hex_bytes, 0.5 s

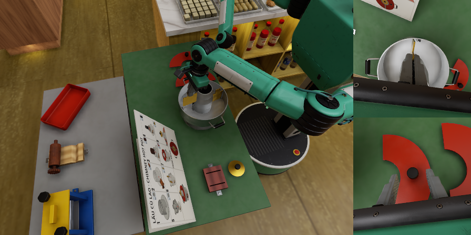R 99 907 847, -64 75 -17, -26 0 97, 50. L 42 697 510, -19 98 -9, -41 0 91, 1. Base. Camera 970, -2 87 49, 100 2 0

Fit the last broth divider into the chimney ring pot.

8008008008008008008CA7B68F79158197F77CEFFF800800800
